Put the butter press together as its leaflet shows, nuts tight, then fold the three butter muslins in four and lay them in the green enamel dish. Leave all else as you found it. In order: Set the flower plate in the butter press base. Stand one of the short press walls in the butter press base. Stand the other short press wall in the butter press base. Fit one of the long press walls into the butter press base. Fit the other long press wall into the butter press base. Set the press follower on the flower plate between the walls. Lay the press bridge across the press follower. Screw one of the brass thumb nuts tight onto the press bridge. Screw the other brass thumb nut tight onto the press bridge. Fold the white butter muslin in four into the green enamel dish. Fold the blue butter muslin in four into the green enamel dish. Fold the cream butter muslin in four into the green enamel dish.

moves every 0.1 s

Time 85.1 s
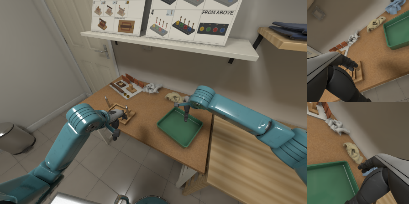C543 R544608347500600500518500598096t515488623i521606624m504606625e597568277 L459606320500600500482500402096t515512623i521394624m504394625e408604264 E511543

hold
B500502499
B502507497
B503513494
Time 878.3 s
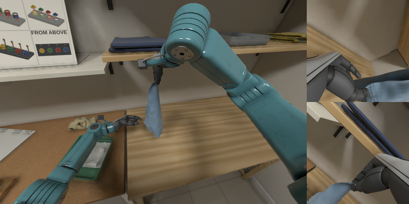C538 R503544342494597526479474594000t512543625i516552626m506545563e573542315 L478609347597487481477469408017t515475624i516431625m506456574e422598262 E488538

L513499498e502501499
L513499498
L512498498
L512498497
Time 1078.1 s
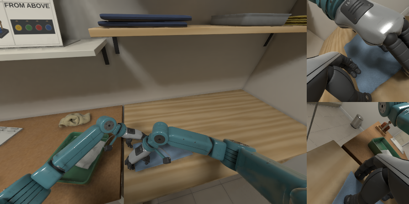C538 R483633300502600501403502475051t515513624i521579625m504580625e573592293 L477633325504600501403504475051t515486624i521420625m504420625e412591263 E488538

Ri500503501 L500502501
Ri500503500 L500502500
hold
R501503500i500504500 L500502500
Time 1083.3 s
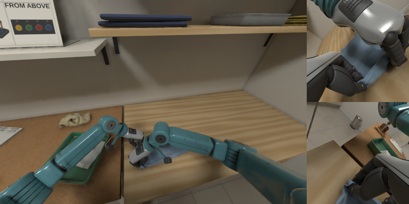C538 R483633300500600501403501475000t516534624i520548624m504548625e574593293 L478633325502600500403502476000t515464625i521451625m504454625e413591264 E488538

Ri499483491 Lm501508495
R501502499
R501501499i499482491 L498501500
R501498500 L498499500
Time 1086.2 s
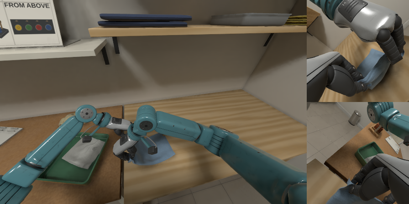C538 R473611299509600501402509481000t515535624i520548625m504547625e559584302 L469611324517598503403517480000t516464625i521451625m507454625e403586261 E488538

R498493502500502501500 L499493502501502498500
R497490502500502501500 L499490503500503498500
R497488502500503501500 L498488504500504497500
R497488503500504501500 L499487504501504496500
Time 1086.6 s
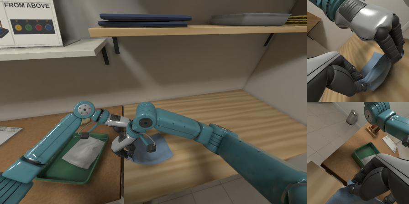C538 R472607300508600501402508484000t515535624i520548625m504547625e558582302 L468607325521598503403521485000t516464625i521451625m507454625e403585263 E488538

R497487503500504502500 L498487504501503497500
R497487503500503502500 L498487504500503497500
R497487504500503501500 L499487504500504497500
R497487504500504501500 L499488504500504497500
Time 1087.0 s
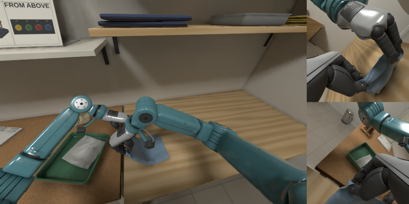C538 R471602301506600500401506489000t515535624i520548625m504547625e557580304 L468602326525597503404526490000t516464625i521451625m507454625e404583265 E488538

R498487504500504502500 L499487505501504497500
R498488504500504502500 L500487505500504497500
R498488504500504502500 L500488505500503497500
R498487504500503502500 L500488505500503497500
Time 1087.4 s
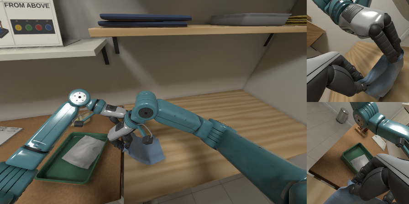C538 R469596303503600500400503495000t515535624i520548624m504547625e556578305 L468596328530595501405530495000t515464625i521451625m507454625e405580268 E488538

R498488504500503502500 L500489504500503497500
R498490504500503501500 L501489504500503497500
R498492503500503501500 L500492504500503498500
R499494502 L500495503
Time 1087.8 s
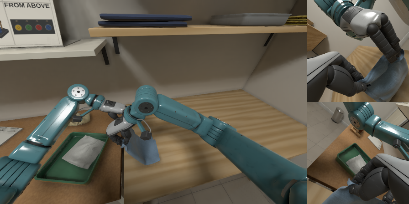C538 R468592305501600500400501499000t515535624i520548624m504547625e556577306 L468592330534594500406534500000t515464625i521451625m507454625e407578270 E488538

L500498501
R500499500
L500500500
hold
hold
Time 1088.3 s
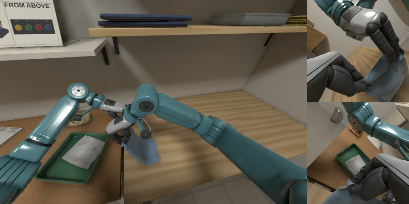C538 R468591305500600500400500500000t515535624i520548624m504547625e555576306 L468591330534594500406534500000t515464625i521451625m507454625e407577271 E488538

B500504500
B500514500
B500529500
B500543500
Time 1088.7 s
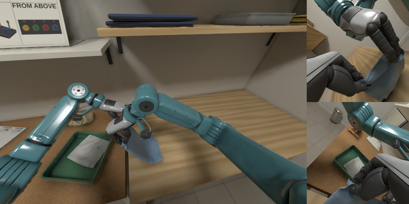C538 R468591305500600500400500500000t515535624i520548624m504547625e557576306 L468591330534594500406534500000t515464625i521451625m507454625e409577271 E488538

B500552500
B500556500
B500554500
B500548500
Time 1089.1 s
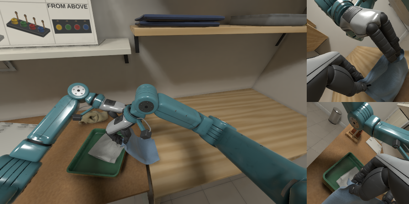C538 R469591305501600500400501500000t515535624i520548624m504547625e559576306 L468591330534594500406534500000t515464625i521451625m507454625e410577272 E488538

B500537500
B500523500
hold
hold
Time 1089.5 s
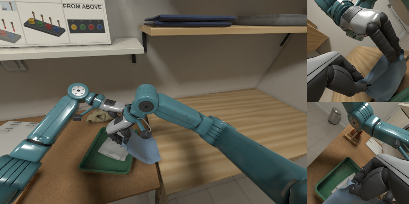C538 R469591305501600500400501500000t515535624i520548624m504547625e556576306 L468591330534594500406534500000t515464625i521451625m507454625e407577271 E488538

hold
hold
hold
hold
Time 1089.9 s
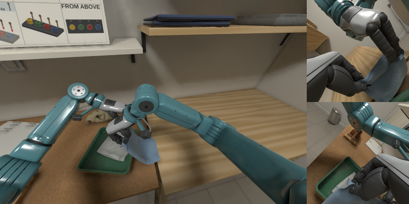C538 R468591305500600500400500500000t515535624i520548624m504547625e556576306 L468591330534594500406534500000t515464625i521451625m507454625e407577271 E488538

hold
hold
hold
hold
R499499500 L500499500
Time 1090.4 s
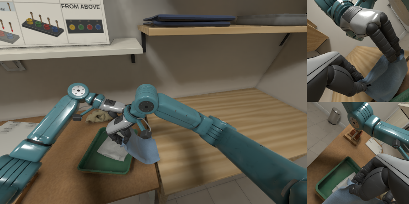C538 R468591305500600500400500500000t515535624i520548624m504547625e555576306 L468591330534594500406534500000t515464625i521451625m507454625e407577271 E488538

R498498500 L499498500
R497497500500501500500 L498497501500501499500
R497496501 L497496501
R496495501500501500500 L497495501500501499500
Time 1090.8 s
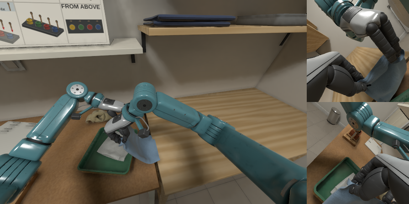C538 R467590305500600500400500500000t515535624i520548625m504547625e554576306 L467590330535594500406535501000t515464625i521451625m507454625e407577271 E488538

R495494500500502500500 L496495501500501499500
R494494500 L495494501500502499500
R493494501500502500500 L494493501500502499500
R493493501 L494493501500502498500
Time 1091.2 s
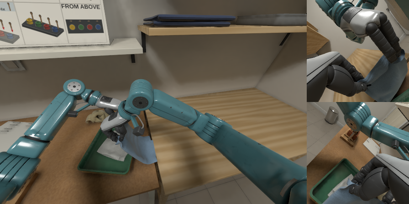C538 R464587306500600500400500503000t515535624i520548625m504547625e551574307 L465587331536593499407536503000t515464625i521451625m507454625e407575272 E488538

R493494501500502500500 L494494501
R493494501 L494494501500502499500
R493494501500502500500 L494494502500502499500
R493494501 L494495502
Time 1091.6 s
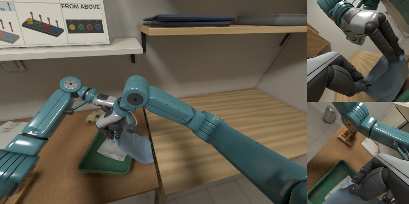C538 R461584306501600500400501506000t515535624i520548625m504547625e548572307 L463584331538592498408538505000t515464625i521451625m507454625e407573273 E488538

R493494500 L493495501500501499500
R493494500500501501500 L492494501500501498500
R492494501 L492494501
R492494501 L492495501500500499500
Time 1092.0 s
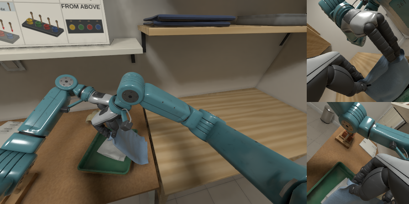C538 R458582307500600499400500507000t515535624i520548624m504547625e545570308 L460582331540592498409540506000t515464625i521451625m507454625e406572273 E488538

R492494500 L492495501500500499500
R492495500 L492495501500500499500
R492496500 L491495501500500499500
R491497501 L491496501500500499500
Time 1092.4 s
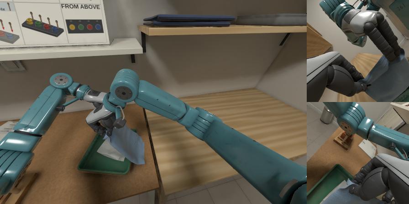C538 R455580307500600499400500506000t515535624i520548624m504547625e541568308 L456580332542591498409542506000t515464625i521451625m507454625e405571273 E488538

R491498501501500500500 L491498501500500499500
R492498500 L491499501
R492498500 L492499501
R493499501 L493499501
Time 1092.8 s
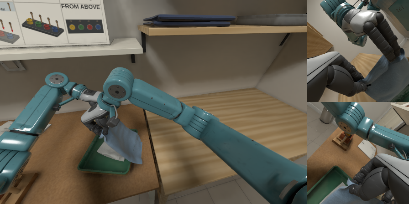C538 R451579307500600500400500506000t515535624i520548624m504547625e538566307 L452579332542591498410542506000t515464625i521451625m507454625e404570273 E488538

R494500500 L494499501
R496500500 L496500500
R497499500 L497500500
hold
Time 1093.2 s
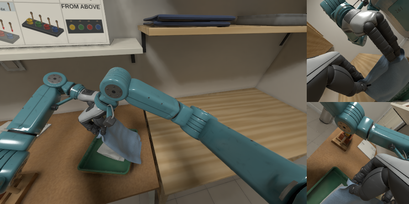C538 R449579307500600500400500506000t515535624i520548624m504547625e536565307 L451579332542591497410542506000t515464625i521451625m507454625e403569273 E488538

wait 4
R499500500 L499499500
R498499500 L498499500
R496499500 L496499501
R495498500e499492502 L495498501
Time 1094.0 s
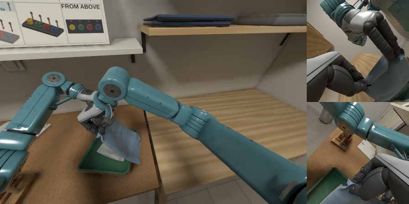C538 R448579307500600500400500506000t515535624i520548624m504547625e535565307 L450579332542591498410542506000t515464625i521451625m507454625e403569273 E488538

R494498500e499489503 L494498501
R494498500e498489503 L493498501
R493498500e496491502 L492498501
R491498501e495490501 L491498501
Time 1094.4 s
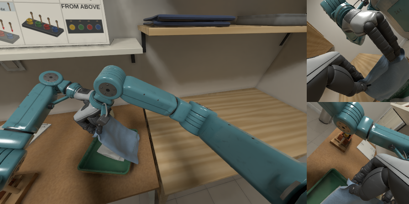C538 R446578307500600500400500506000t515535624i520548624m504547625e535560308 L447578333542591498410542506000t515464625i521451625m507454625e402567273 E488538

R491498500e495490501 L491498501
R491499500e495489501 L491499500
R492500500e495491500 L491500501
R491500501499500500500e494493499 L491499501
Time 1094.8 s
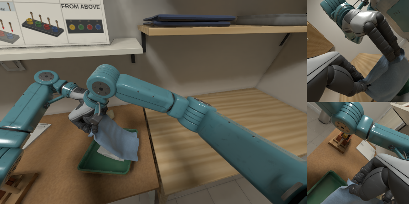C538 R442578308500600500400500506000t515535624i520548624m504547625e533556308 L443578333542591498410542506000t515464625i521451625m507454625e401566273 E488538

R491500500e494492500 L491500501
R491500500e495491500 L491501501
R491501501e495491499 L491501501
R491502500e495492499 L492501500500500501500
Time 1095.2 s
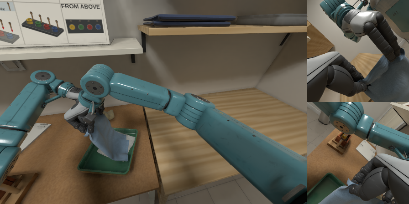C538 R438578308500600499400500506000t515535624i520548624m504547625e530553308 L439578333542591498410542506000t515464625i521451625m507454625e400565273 E488538

R492503500e495493499 L491503501
R491503501e494494499 L491504501
R491503501e494494498 L491503501500500501500
R492503500e494494498 L491503501
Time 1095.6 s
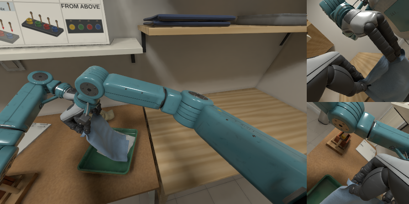C538 R434579308500600499400500506000t515535624i520548624m504547625e528550307 L436579333541591497409541506000t515464625i521451625m507454625e400564273 E488538

R492503500e495494498 L492503501
R492504500e494495498 L492505500500500501500
R492505501e494495498 L492504501
R492504500e494495498 L493504501500500501500
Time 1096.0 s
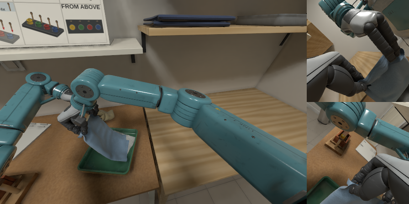C538 R431581309500600499400500506000t515535624i520548624m504547625e525548306 L432581334540592498409540506000t515464625i521451625m507454625e399563273 E488538

R493505500e494495498 L493505500
R493505500e495495498 L493505500500500502500
R493505500e495495498 L493505501
R494505500e495496498 L495505501
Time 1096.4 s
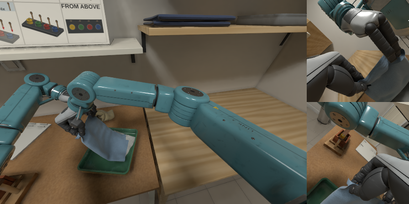C538 R428583309500600499400500506000t515535624i520548624m504547625e523545305 L429583334538592498408539505000t515464625i521451625m507454625e399562273 E488538

R495504500e496497498 L496504501500501501500
R496503500e497496498 L496504500
R498502500e498495499 L497503500
R498502500e499495500 L498502500
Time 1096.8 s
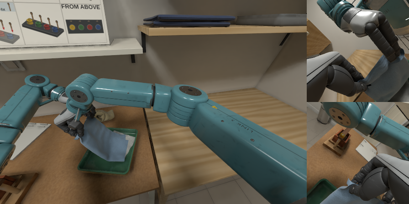C538 R426584309500600499400500506000t515535624i520548624m504547625e521544305 L427585334538593497408538506000t515464625i521451625m507454625e399562273 E488538

hold
hold
hold
L500500500
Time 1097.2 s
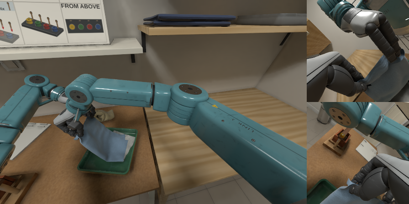C538 R426584309500600499400500506000t515535624i520548624m504547625e521543305 L427584334538593497408538506000t515464625i521451625m507454625e399562273 E488538

hold
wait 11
R501499500 L501499500
R503497500e503493502 L502497500
R505495499e505490503 L504496500500500499500
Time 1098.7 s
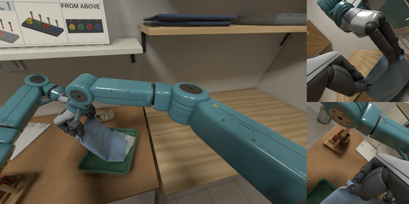C538 R426584309500600499400500506000t515535624i520548624m504547625e522542305 L427584334538593497408538506000t515464625i521451625m507454625e399562273 E488538

R506495499e507490503 L505495500500500498500
R507494499 L507494500500500498500
R508492499 L508493500500500497500
R509491499 L509493500500500497500
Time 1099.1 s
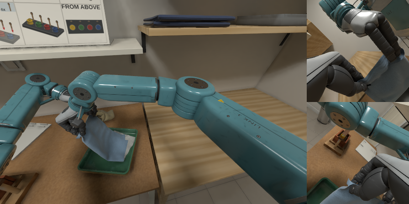C538 R429582309500600499400500506000t515535624i520548624m504547625e525539307 L430582334541591497409541506000t515464625i521451625m507454625e399562273 E488538

R510490499501500500500 L510492499500500497500
R510490499 L510492499500500497500
R510490499e510489504 L509492499500499497500
R510490499e510485503 L509492499500500497500
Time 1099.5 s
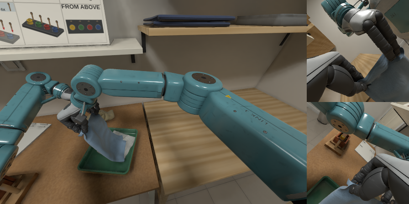C538 R433577308500600500400500506000t515535624i520548624m504547625e529535308 L435578333544590497411544506000t515464625i521451625m507454625e400564273 E488538

R510489499e512487503 L509493499500500497500
R510489499500501501500e511490503 L510492499500500497500
R510490499500501502500e512494504 L510493499500500497500
R510489498e513494503 L510492499
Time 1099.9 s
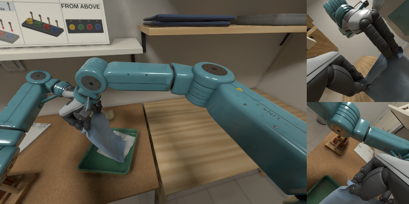C538 R438573308498600501400498507000t515535624i520548624m504547625e534531310 L439574333548588498413548506000t515464625i521451625m507454624e400565273 E488538

R510490498500500501500e513496503 L510493499499500498500
R510489498500500501500e513496503 L509493499500500497500
R510490499500500501500e512497503 L509495499
R509489500500500502500e511494502 L508495499500500498500
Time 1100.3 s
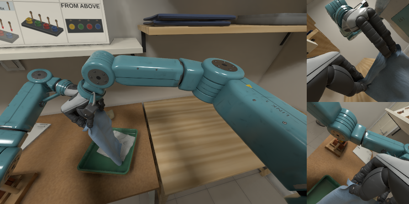C538 R442568307497600501400497507000t515535624i520548624m504547625e539529311 L443571332551586497414551505000t515464625i521451625m507454624e401566273 E488538

R508488499 L507495498500500498500
R507488500500500502500 L506497498500500498500
R505488501500500502500 L505498498
R505488502500500502500 L505499498500500499500
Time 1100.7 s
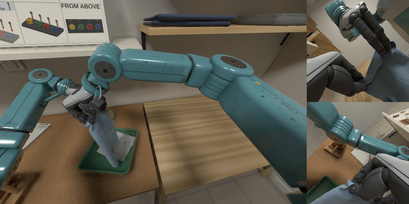C538 R445563307493600501400493507000t515535624i520548624m504547626e543527311 L446570331553585497415553505000t515464625i521452625m507454624e401567272 E488538

R505488501500500502500 L504499498500500499500
R504489501500500502500 L503500499
R502491501500500502500 L502500500
R501493500 L501501500500500499500
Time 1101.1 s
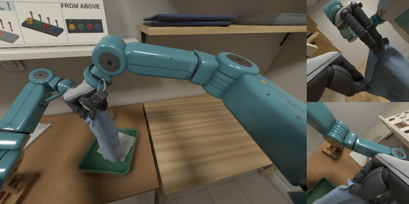C538 R446559308490600501401490507000t515535624i520548624m504548626e546526312 L447569331553584497416554505000t515464625i521452625m507454624e401568272 E488538

R501494500500500501500
L500501500
hold
hold
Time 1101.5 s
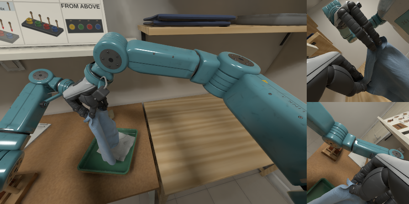C538 R446558308490599501401490507000t514535624i520548624m504548626e546526312 L448569330554584497416554505000t515464625i521452625m507454624e401568272 E488538

hold
hold
hold
hold
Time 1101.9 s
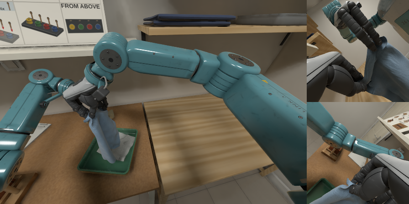C538 R446558308490599501401490506000t514535624i520548624m504548626e546526312 L447569330554584497416554505000t515464625i521452625m507454624e401568272 E488538

hold
hold
hold
hold
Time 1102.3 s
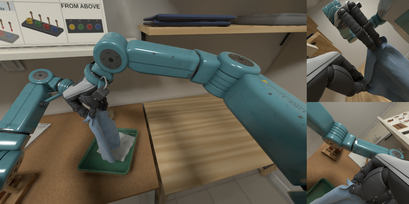C538 R446558308490599501401490507000t514535624i520548624m504548626e546526312 L447569330554584497416554505000t515464625i521452625m507454624e401568272 E488538

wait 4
L500500500
hold
hold
hold
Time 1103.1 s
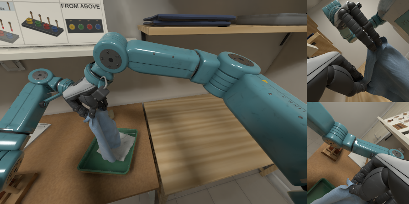C538 R446558308490599501401490507000t514535624i520548624m504548626e546526312 L448569330554584497416554505000t515464625i521452625m507454624e401568272 E488538

Lt503468485
Lt502479491i499510495m497499498
Lt500503498i501488501m497483501
Lt499520500i500474501m498471502
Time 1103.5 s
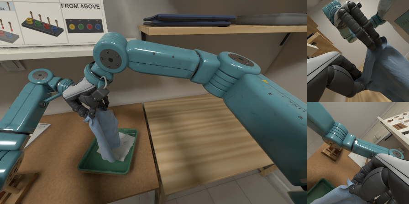C538 R446558308489599501401489506000t515535624i520548625m504547626e546526312 L447569330554584497416554505002t516463623i522446626m505445625e401568272 E488538

Lt499524500i499475500m499475501
Li499481499m500486500
Lt500507499m500493499
Lt500501500m500496500
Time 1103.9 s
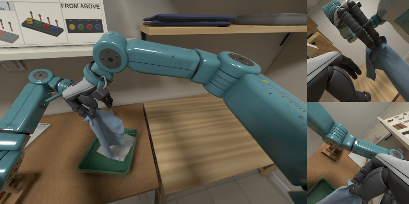C538 R446558308490599501401490507000t515535624i520548625m504547625e546526312 L447569330554584497416554505046t515484624i521423625m504424625e401568272 E488538

Li500499500
hold
hold
hold
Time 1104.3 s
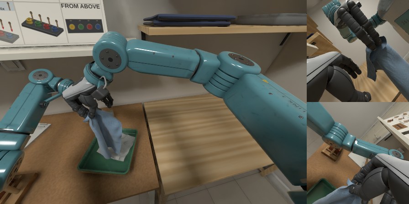C538 R446558308490599501401490507000t515535624i520548625m504547625e546526312 L447569330554584497416554505047t515484624i521422625m504422625e401568272 E488538

hold
hold
hold
hold
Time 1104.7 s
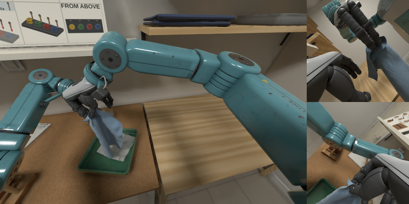C538 R446558308490599501401490507000t515535624i520548625m504547625e546526312 L447569330554584497416554505047t515484624i521422625m504422625e401568272 E488538

hold
hold
hold
hold
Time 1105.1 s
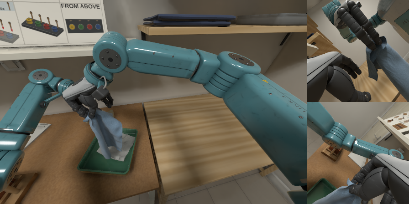C538 R446558308490599501401490507000t515535624i520548625m504547625e546526312 L447569330554584497416554505047t515484624i521422625m504422625e401568272 E488538

hold
hold
hold
hold
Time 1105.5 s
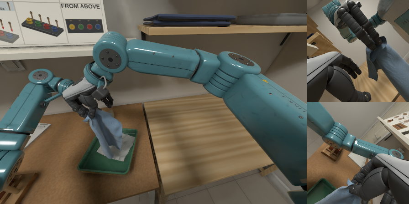C538 R446558308490599501401490507000t515535624i520548625m504547625e546526312 L447569330554584497416554505047t515484624i521422625m504422625e401568272 E488538

hold
hold
hold
hold
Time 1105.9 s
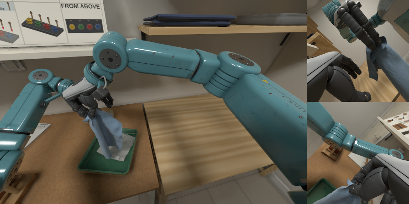C538 R446558308490599501401490507000t515535624i520548625m504547625e546526312 L447569330554584497416554505047t515484624i521422625m504422625e401568272 E488538

hold
hold
hold
hold
